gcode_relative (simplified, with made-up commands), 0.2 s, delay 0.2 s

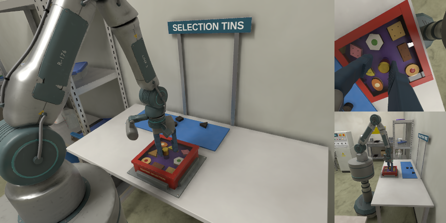R 395 -136 79, 0 0 -100, -57 82 0, 44. Base. Camera -177 -444 611, 80 37 -48, 36 -93 -11

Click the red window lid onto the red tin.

G91 G1 X-0.8 Y0.3 Z3.0
